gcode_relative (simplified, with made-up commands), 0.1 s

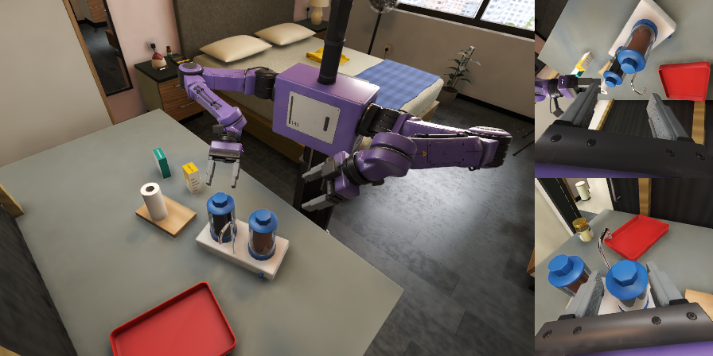R 532 -77 247, 77 42 -47, 48 -88 0, 64. L 502 188 351, 14 -63 -76, 83 49 -25, 72. Base. Camera 949 352 834, -61 -39 -69, -57 82 4

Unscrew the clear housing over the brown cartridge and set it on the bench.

T2 G91 G1 X2.6 Y-6.8 Z-7.3 A4.0 B-4.3 C-8.0 S72.0
